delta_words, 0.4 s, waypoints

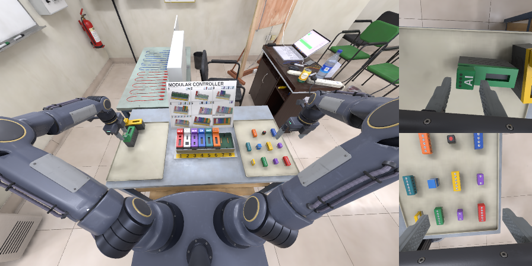R 448 548 372, 0 100 0, 100 0 4, 110. L -425 608 425, 0 100 0, 1 0 100, 42. Base. Head -2 54. Camera 729, 0 81 58, 100 0 0

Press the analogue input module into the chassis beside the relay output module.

R down 1 away 1 L right 1 down 31 tipaway 0 close 40 B500500500 E503500
